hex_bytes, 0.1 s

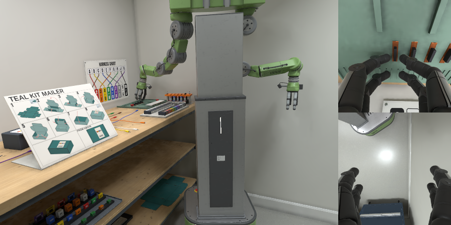R 760 333 1510, 0 100 0, 51 0 86, 126, tips 18 -74 147, 18 74 147, -18 74 147, -18 -74 147. L -265 326 2053, -23 97 11, -45 0 -89, 15, tips 18 16 147, 18 -15 147, -18 -16 147, -18 16 147. Base. Camera 370, -1 22 98, 100 5 0

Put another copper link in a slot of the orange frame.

80080080080080080000080080080080080080080080080080080080080E7FB82F800800800E10800800800800800800800800800800800800800800800
